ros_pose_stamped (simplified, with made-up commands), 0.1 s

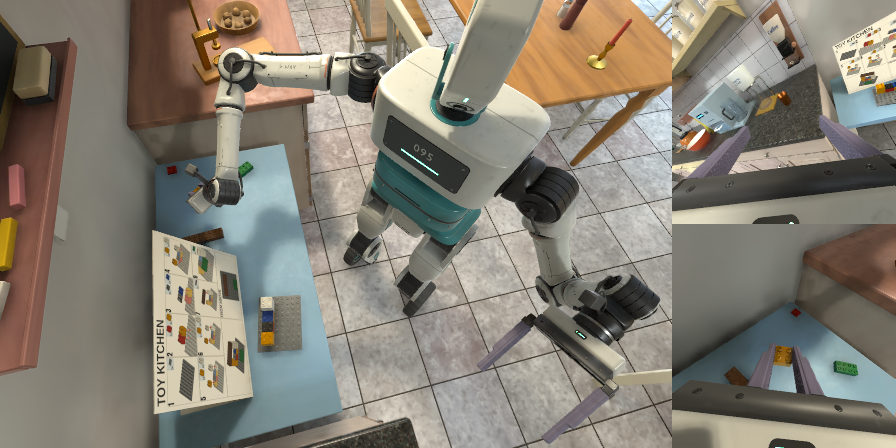R 472 -512 151, 6 -72 -70, -100 -9 0, 30. L 397 406 406, 92 -13 -37, -29 -85 -43, 128. Base. Camera 626 170 1078, -35 -29 -89, -68 73 3
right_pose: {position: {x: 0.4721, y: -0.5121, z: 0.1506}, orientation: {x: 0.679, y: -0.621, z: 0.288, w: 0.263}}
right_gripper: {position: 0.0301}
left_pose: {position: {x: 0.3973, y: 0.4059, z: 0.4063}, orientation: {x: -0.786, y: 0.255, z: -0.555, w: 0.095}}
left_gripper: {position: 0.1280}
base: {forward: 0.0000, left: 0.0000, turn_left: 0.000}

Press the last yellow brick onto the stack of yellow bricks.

right_pose: {position: {x: 0.4816, y: -0.4576, z: 0.1516}, orientation: {x: 0.690, y: -0.611, z: 0.291, w: 0.256}}
right_gripper: {position: 0.0201}
left_pose: {position: {x: 0.3973, y: 0.4060, z: 0.4061}, orientation: {x: -0.786, y: 0.255, z: -0.555, w: 0.095}}
